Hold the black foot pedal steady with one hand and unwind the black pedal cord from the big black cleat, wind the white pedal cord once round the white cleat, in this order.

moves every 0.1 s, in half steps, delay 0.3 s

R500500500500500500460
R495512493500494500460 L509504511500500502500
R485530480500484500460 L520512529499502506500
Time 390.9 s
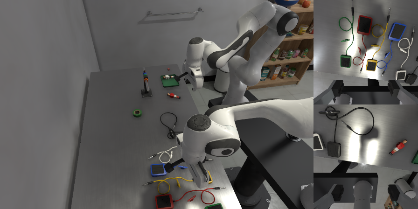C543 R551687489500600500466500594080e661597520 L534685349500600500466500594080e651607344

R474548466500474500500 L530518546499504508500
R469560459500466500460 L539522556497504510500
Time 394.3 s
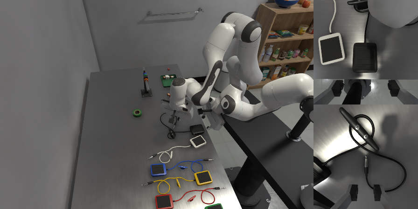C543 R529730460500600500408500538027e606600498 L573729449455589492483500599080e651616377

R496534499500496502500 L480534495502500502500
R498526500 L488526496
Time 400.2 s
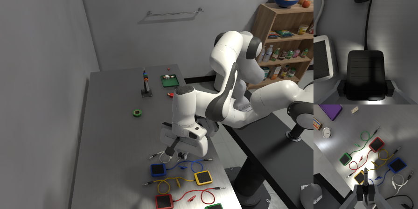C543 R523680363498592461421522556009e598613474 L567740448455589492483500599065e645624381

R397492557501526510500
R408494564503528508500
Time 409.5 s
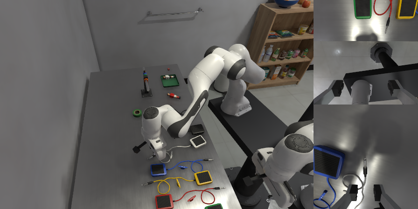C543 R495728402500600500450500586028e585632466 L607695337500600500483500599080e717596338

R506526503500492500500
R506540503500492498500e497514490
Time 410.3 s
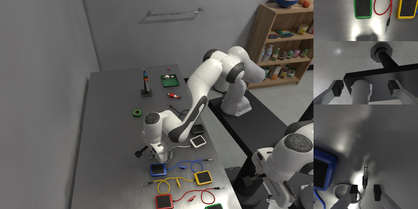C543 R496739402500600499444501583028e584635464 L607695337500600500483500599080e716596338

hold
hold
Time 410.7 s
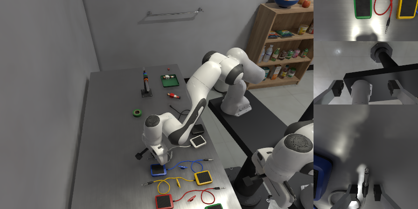C543 R496742402500600500444500583028e583637463 L607695337500600500483500599080e716596338

hold
hold
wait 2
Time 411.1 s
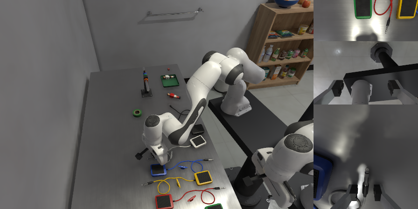C543 R496742402500600500444500583028e583637463 L607695337500600500483500599080e716596338

hold
hold
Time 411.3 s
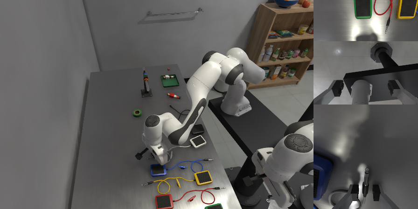C543 R496742402500600500444500583013e583637463 L607695337500600500483500599080e716596338

R490500503
R481498504
R475494507500502500500
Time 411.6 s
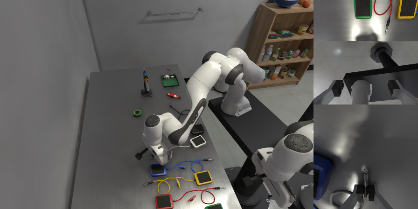C543 R496742402500600500444500583009e583637463 L607695337500600500483500599080e716596338

R475488507500506502500
R481480505500512500500
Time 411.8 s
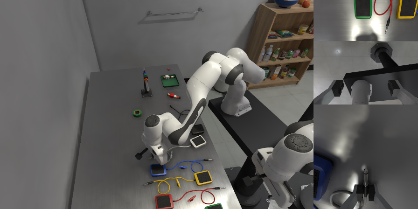C543 R495742402500600500444500583009e583638463 L607695337500600500483500599080e716596338

R494472503500518500500
R512468504500528500500
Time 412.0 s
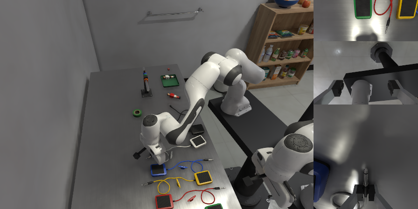C543 R492741403500600500444500583009e581639463 L607695337500600500483500599080e716596338

R530470502500538500500
R542480502502548500500
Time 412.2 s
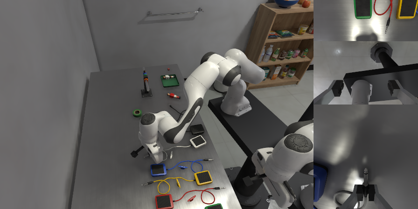C543 R490740404500600500448500586009e581639464 L607695337500600500483500599080e716596338

R552488501502554500500
R558494502502556500500
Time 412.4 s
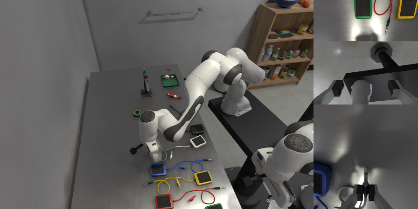C543 R491736404500600499458501591009e583636464 L607695337500600500483500599080e716596338

R560494504500556500500
R560496502500556500500
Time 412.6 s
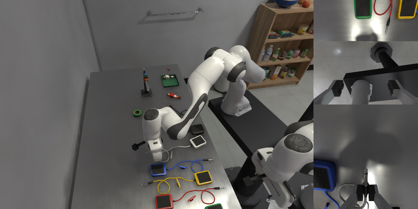C543 R496733404500600500476500597009e586632464 L607695337500600500483500599080e716596338

R558496504502556500500
R558498506504556501500
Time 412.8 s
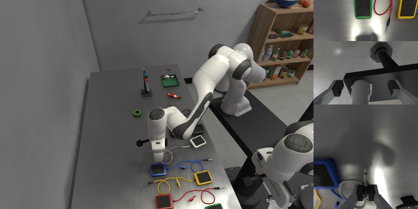C543 R502733404499600500498500600009e591628463 L607695337500600500483500599080e716596338

R555502508506556503500
R553506509507556507500
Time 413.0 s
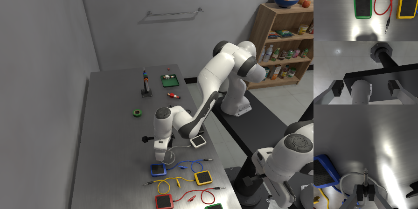C543 R509732405499600499521501598009e596624463 L607695337500600500483500599080e716596338

R549506513509552509500
R538510517511546510500
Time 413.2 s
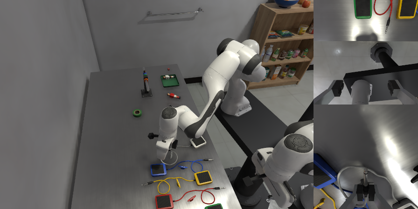C543 R515732406499600501543500590009e600621463 L607695337500600500483500599080e716596338

R523516521513540510500e535504479
R511522526515532510500
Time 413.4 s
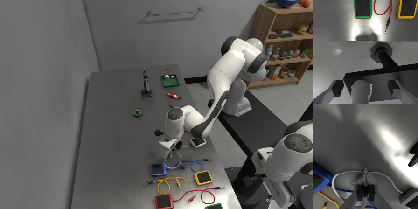C543 R521732407497600504562499579009e605618462 L607695337500600500483500599080e716596338

R501522524516524512500
R495522524515518510500
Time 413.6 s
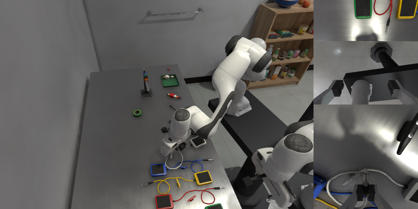C543 R526733408494599508576500565009e609617461 L607695337500600500483500599080e716596338

R496516518511514508500
R496508512507508505500
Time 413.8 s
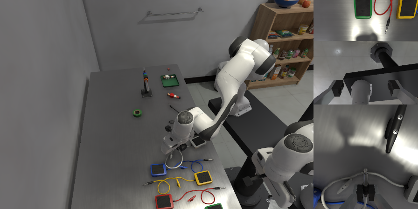C543 R527736411491599514584499555009e613618458 L607695337500600500483500599080e716596338

hold
hold
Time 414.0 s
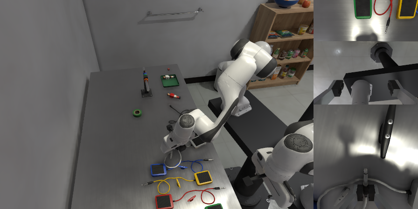C543 R527738414489597521588500548009e614621455 L607695337500600500483500599080e716596338

hold
R492500511500494498500
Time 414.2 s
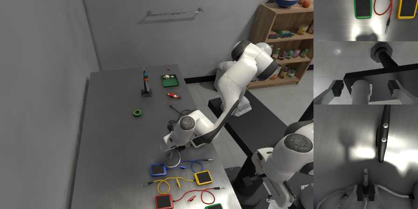C543 R526739415488596524589500545009e615622454 L607695337500600500483500599080e716596338

R481500522498488498500
R469500532498486500500
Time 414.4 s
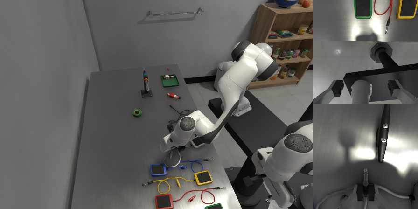C543 R526739415487596524589500545009e615622454 L607695337500600500483500599080e716596338

R461500535500484500500
R449500533500480500500
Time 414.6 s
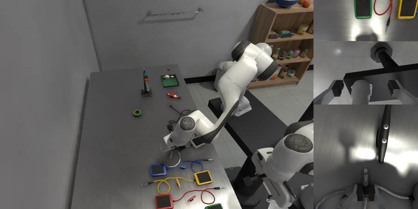C543 R526739416487596524588500547009e614622454 L607695337500600500483500599080e716596338

R439500532500478500500
R433500531498476500500
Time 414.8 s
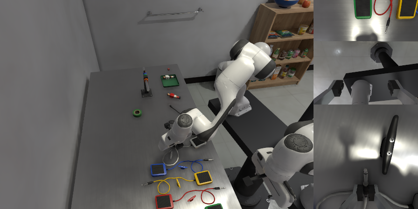C543 R522739420486596523586500552009e612621456 L607695337500600500483500599080e716596338

R429500529498476500500
R426500526498478500500
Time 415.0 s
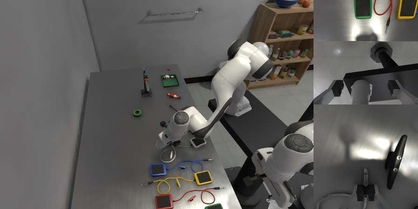C543 R517739424485596522581500558009e609621457 L607695337500600500483500599080e716596338

R424502522498478500500
R423502520498480500500
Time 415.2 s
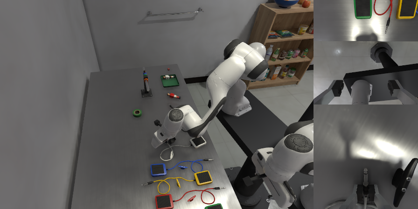C543 R509739427483596520575499566009e605622458 L607695337500600500483500599080e716596338

R421500515498482500500
R422500510498482500500
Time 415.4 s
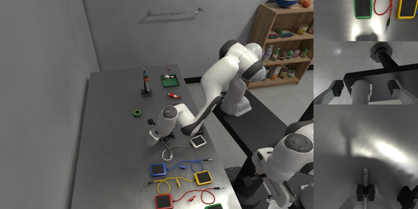C543 R501739430482597518569499573009e600624459 L607695337500600500483500599080e716596338

R425500504498482500500
R428500494498480500500
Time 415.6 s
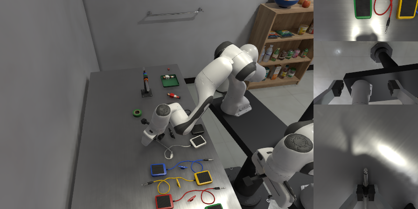C543 R492739432481597516562499578009e594627461 L607695337500600500483500599080e716596338

R433500485498476502500
R443500472498472502500
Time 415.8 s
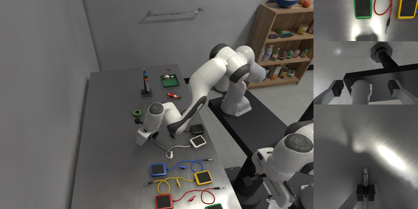C543 R484739433481597515556499583009e589631462 L607695337500600500483500599080e716596338

R455498458498470502500
R463498448498468502500
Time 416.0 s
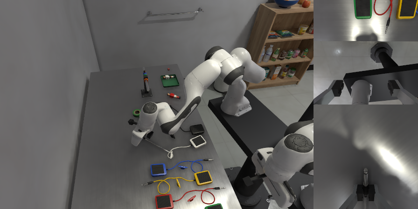C543 R476739432480597513550499587009e583635464 L607695337500600500483500599080e716596338

R467498443499468504500
R476500438500468502500
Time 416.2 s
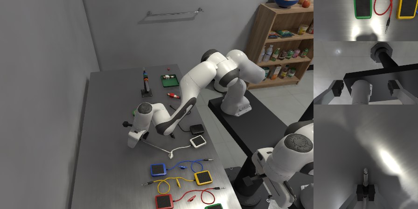C543 R470740429479597510540499592009e579640465 L607695337500600500483500599080e716596338

R485498435498468502500
R494500443497474495500
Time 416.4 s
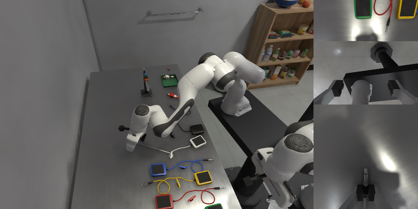C543 R466740423479597507528499596009e577644465 L607695337500600500483500599080e716596338

R505502448497480490500
R516506460498488484500
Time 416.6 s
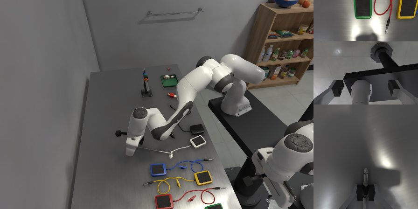C543 R464740416478597504515499599009e575649465 L607695337500600500483500599080e716596338

R522508471499496480500
R519508480500498484500
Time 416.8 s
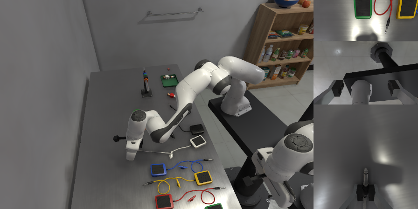C543 R463740410479598501504500600009e573654465 L607695337500600500483500599080e716596338

R513508492499500490500
R506504497
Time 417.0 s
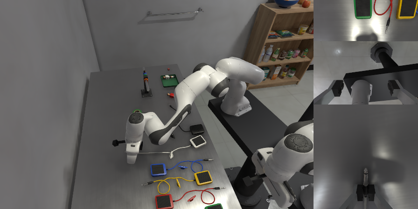C543 R465740405485599500499500600009e572658465 L607695337500600500483500599080e716596338

hold
hold
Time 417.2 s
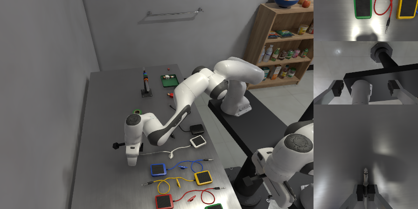C543 R467741403491600500498500600009e571663465 L607695337500600500483500599080e716596338

R502500498
hold
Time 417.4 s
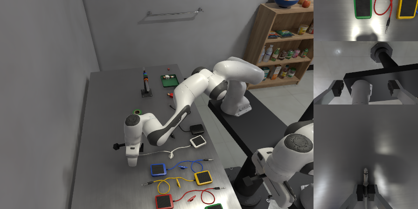C543 R468742403493600499499501600009e570663465 L607695337500600500483500599080e716596338

hold
R500500500502500500529
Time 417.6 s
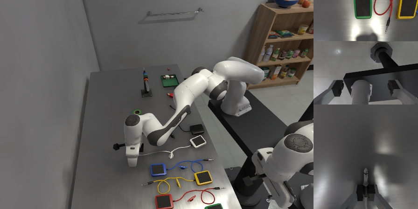C543 R468742403493600499499501600009e571663465 L607695337500600500483500599080e716596338

hold
hold
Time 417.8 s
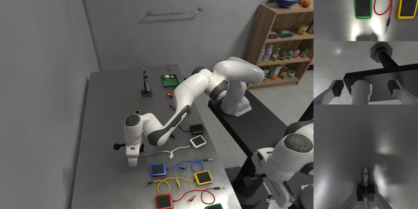C543 R468742403493600499499501600009e571663465 L607695337500600500483500599080e716596338

hold
hold
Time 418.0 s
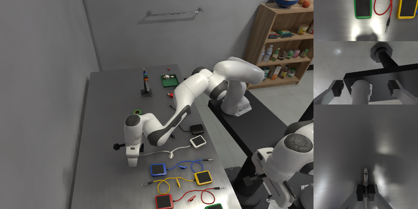C543 R468742403493600500499500600009e571663465 L607695337500600500483500599080e716596338

hold
R500498500
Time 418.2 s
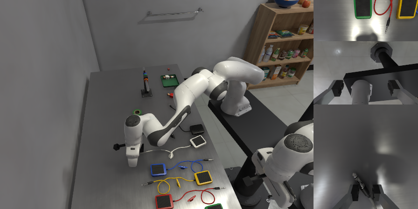C543 R468742403493600500499500600035e571663465 L607695337500600500483500599080e716596338

R500482500
R502464502
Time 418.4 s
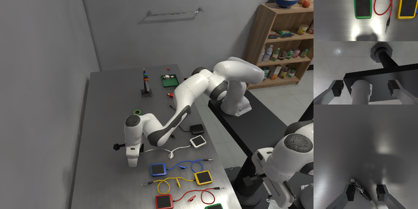C543 R468742403493600500499500600038e571663465 L607695337500600500483500599080e716596338

R505448507500498500500
R512442516500496498540
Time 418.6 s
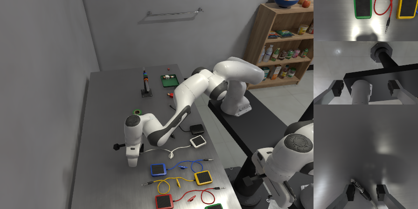C543 R468742403493600500499500600038e571663465 L607695337500600500483500599080e716596338

R518438529501494496540
R527436542501492496540
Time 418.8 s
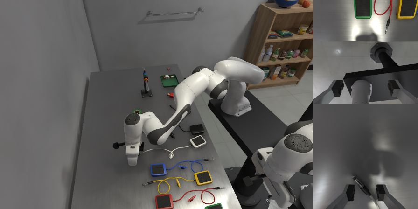C543 R468738403493600500499500600038e571660465 L607695337500600500483500599080e716596338

R533440553501490496540
R537442557501488494540
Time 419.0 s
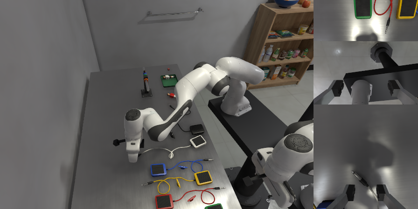C543 R469731404493600500497500600038e573653466 L607695337500600500483500599080e716596338

R537446557503490494525
R535450555503490494500
